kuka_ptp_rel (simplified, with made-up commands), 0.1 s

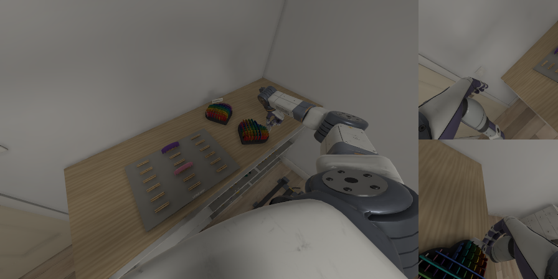R joints 49 63 -58 65 47 -90 113, 501 -629 103, 3 9 -100, -36 -93 -10, 0, tips 16 40 124, 21 52 122, 5 52 123, -10 41 67, -21 38 63. L joints -51 79 97 111 93 -99 10, 357 513 489, 0 0 -100, -100 0 0, 96, tips 15 12 123, 21 -106 124, 4 -106 125, -13 -107 122, -28 -104 102. Torso joints 831. Base. Head -26 50. Camera 119 -34 687, 57 -28 -77, -44 -90 0

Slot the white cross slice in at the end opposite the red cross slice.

R: PTP_REL {A1 -0.54, A2 0.24, A3 -0.10, A4 0.51, A5 -0.32, A6 0.87, A7 0.12}
